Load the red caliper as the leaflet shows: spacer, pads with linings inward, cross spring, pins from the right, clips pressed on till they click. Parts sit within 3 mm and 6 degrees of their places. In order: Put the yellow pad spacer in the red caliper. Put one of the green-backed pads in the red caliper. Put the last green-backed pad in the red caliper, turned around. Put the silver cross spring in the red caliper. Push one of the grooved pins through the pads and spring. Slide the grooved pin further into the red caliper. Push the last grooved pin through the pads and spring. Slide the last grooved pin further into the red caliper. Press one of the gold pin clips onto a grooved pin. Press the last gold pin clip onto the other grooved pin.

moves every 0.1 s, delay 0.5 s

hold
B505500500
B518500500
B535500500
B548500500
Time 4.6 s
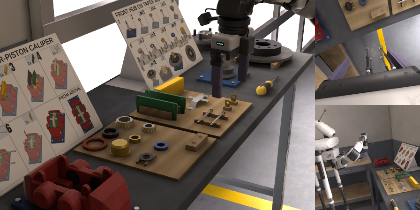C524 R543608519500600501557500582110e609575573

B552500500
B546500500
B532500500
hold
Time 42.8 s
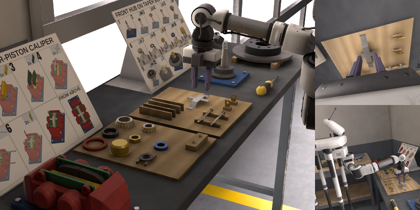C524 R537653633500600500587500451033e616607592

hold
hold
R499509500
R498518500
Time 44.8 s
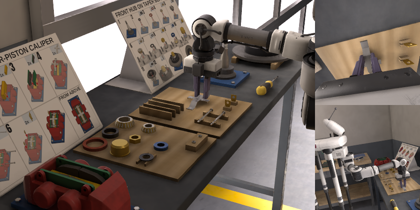C524 R537661634500600500587500451019e616611592

R500485500
R500489500
hold
hold
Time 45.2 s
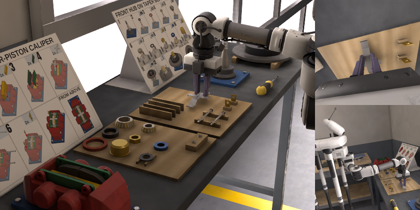C524 R537657634500600500587500451019e616608592

hold
hold
hold
R492495486500499500500
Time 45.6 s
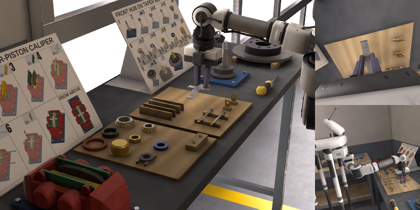C524 R537651634500600500587500451019e616606592

R483489471499498500500
R474485455500494500500e490495502
R470486447500490500500e489487501
R467487442500486500500e484481501
R467488442499484500500e480480501
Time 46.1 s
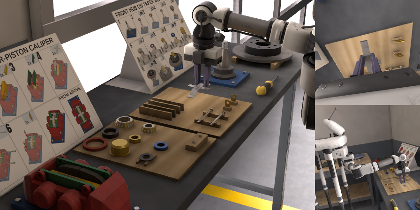C524 R536651632500600500587500451019e616605592

R466489441499482500500e476487502
R467490441499481500500e471494503
R467490441499480500500e467496503
R467491441499479500500e462494501
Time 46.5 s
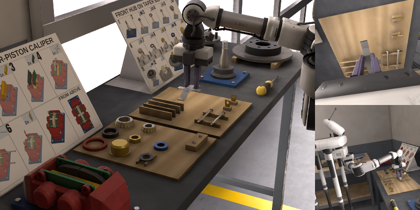C524 R525645613500600501593501463019e611600593

R466491442499477500500
R466491441499476501500
R466491442499477501500
R467492441500477501500
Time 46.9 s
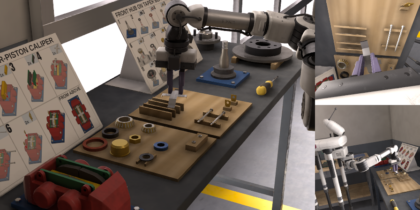C524 R512641589500600500599500488019e600597593

R467493441500476500500
R467493441500476500500
R467494441499476500500
R467494441499477501500
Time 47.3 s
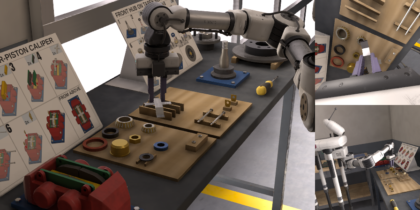C524 R498637566499600499598501520019e583594592

R466495441499478501500
R466496441500479501500
R466497441500480500500
R467498442500482500500
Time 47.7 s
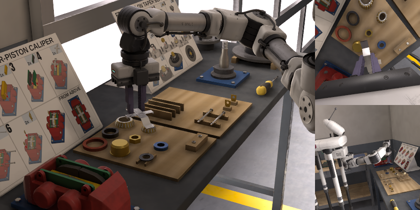C524 R485635542500600499586500551019e562592586

R467499443499484501500
R468501444499486501500
R472503450500489501500
R476505459500492501500
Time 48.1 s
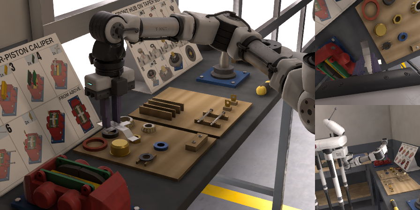C524 R472633519500600499568501574019e541591574

R483506471
R488506481
R494505489
R496503494500499500500
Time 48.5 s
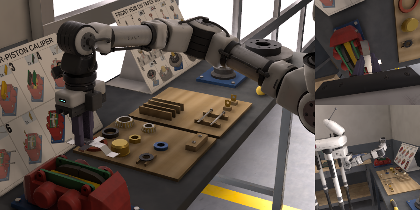C524 R458634494501600499550501586019e524591557

R499502498
hold
hold
hold
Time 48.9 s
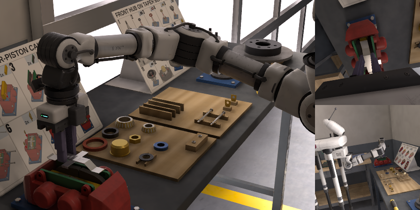C524 R454636487500600498548501587019e518592549

R500505501
R500511502
R500513502500501500500
R500510501
R500506500
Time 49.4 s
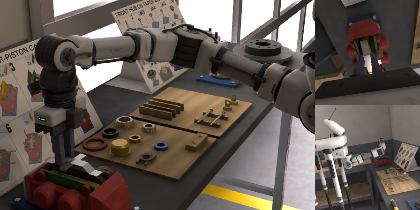C524 R454636487500600498548501588019e518592548

R500504500
hold
R500501500
hold
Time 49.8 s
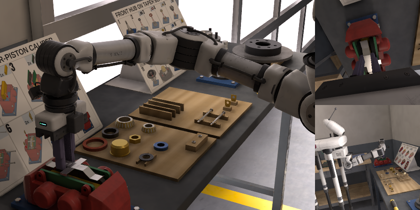C524 R454641487500600498548501588019e518594549

hold
hold
R500500500500500500510
R500500500500500500508
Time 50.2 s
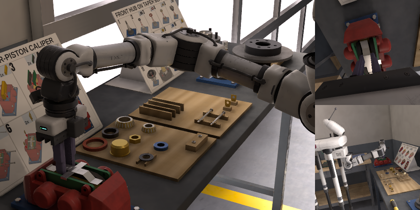C524 R454642487500600499548501588019e518595549

hold
hold
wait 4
R500491500
R501482502
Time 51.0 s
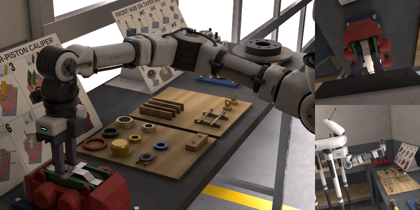C524 R454642487500600499548501588027e518595549

R509480512
R519486525500502500500
R529493539500507499500
R536496547500511499500
R539499552501515499500
R540501553500518500500
R540503553500521499500
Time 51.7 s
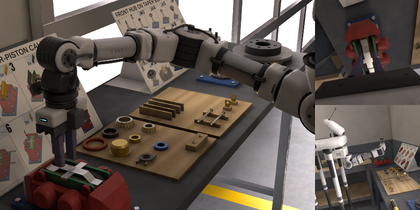C524 R456636490500600499548501587027e521591553

R540505553500522499500
R540505552500523499500
R540506553500524499500
R540507553500526499500
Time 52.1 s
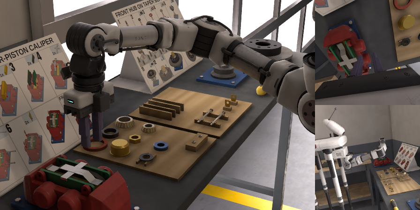C524 R472634511500600499565501576027e538590571

R539507553501526499500
R539508552501526499500
R539508552500526499497
R539509552500526499500
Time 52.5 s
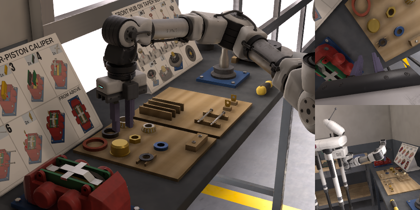C524 R487636532499600499585501552027e560591585

R539509552500526499500
R539510552501525500500
R539511552501523500500
R539512552500522499500
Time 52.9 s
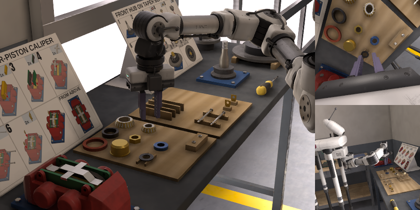C524 R501639551499600499597501523027e584593592

R539513551500521499500
R538514550500518500500e539514492
R536514548501516500500
R531514542501512499500
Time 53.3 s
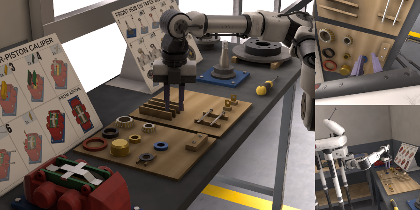C524 R519643574499600500599501484024e606596593

R526514534501509499500
R518512524
R512509515500502500500
R506506509
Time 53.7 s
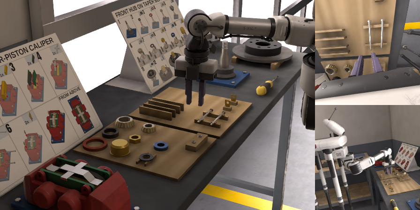C524 R532648592499600499592500462024e623601590

R503504505
hold
hold
hold
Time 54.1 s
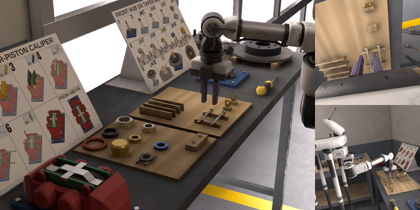C524 R541653604500600500588500452024e629603588

hold
R500509500
R500517500
R500519500
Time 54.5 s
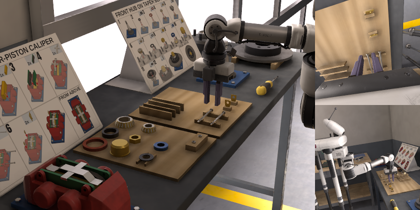C524 R543654606500600500587500451024e630604587

R500514501
R500508500
hold
hold
R500499500500500500476
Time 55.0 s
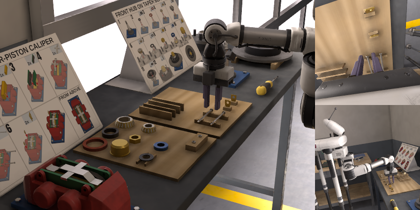C524 R543659606500600500587500452024e630606588

hold
hold
hold
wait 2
R500498500
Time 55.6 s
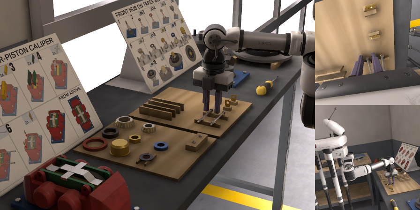C524 R543661606500600500587500452024e630607588

R500489500
R500479500
R500477500
R500483500
R500491500
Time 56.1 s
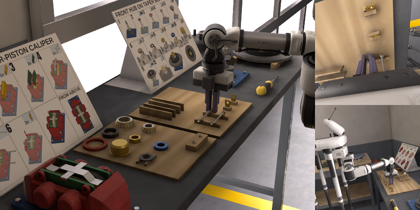C524 R543661606500600500587500452009e630607588

hold
hold
R500500500
hold
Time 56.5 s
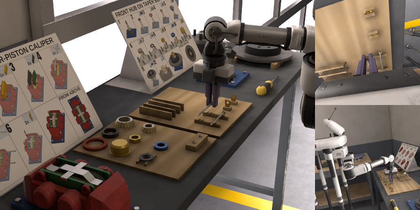C524 R543654606500600500587500451009e630603587

R494497494
R484492484
R471488471
R461487460
R455489454
R453491452
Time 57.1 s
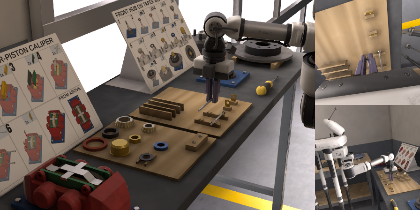C524 R543653606500600500587500451009e629602588

R453493453
R453494453
R453495452500499500500
R453495452
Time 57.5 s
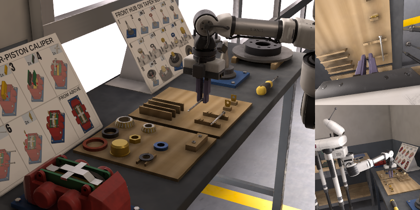C524 R530648594500600500587500451009e617598591

R453496452
R453496452
R453497452
R453497452
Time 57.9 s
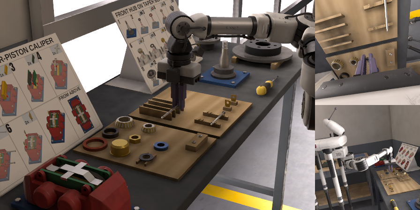C524 R512645575500600500587500452009e596594593

R453498452
R454499453
R458500457
R464501463
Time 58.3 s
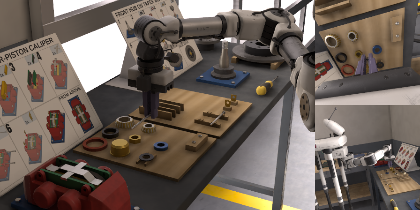C524 R493644556501600500588499452009e572590589

R473501471
R481501479
R488502487
R493502493
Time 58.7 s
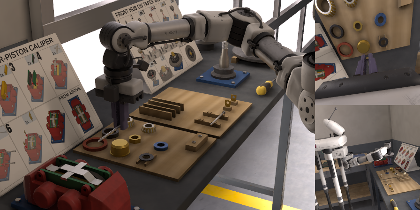C524 R473643534501600500588499452009e549589579

R497501497
hold
hold
hold
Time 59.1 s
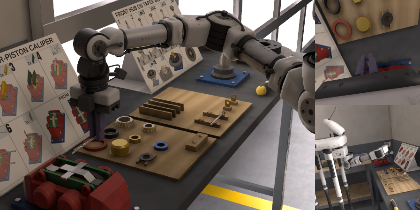C524 R464644525501600501588500452009e539589572

R499500495
R497501491
R494501487
R492500486
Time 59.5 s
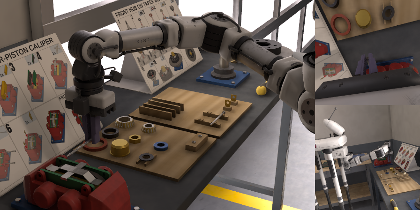C524 R463644524501600500588500452009e539590572

R491500483
R489500480
R488500477
R487500475
R488500478
